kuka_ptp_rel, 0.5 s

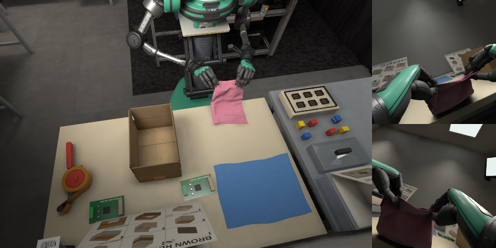R joints 13 44 -59 117 -98 -48 131, 447 -37 917, 85 43 -30, 33 1 94, 0, tips 15 39 125, 21 50 126, 6 48 125, -13 47 122, -27 49 110. L joints -19 9 -10 128 38 -17 -15, 453 75 909, 64 -49 -59, -67 2 -74, 0, tips 15 -41 125, 22 -52 126, 2 -47 125, -13 -47 122, -27 -49 109. Torso joints 258. Base. Camera 1118 -307 1711, -50 9 -86, 17 99 0

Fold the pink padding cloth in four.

R: PTP_REL {A1 -1.26, A2 0.85, A3 2.32, A4 3.68, A5 8.56, A6 3.16, A7 -5.17}
L: PTP_REL {A1 0.06, A2 -4.71, A3 0.76, A4 1.80, A5 -5.58, A6 -6.20, A7 2.04}
L: GRIP(0.6)
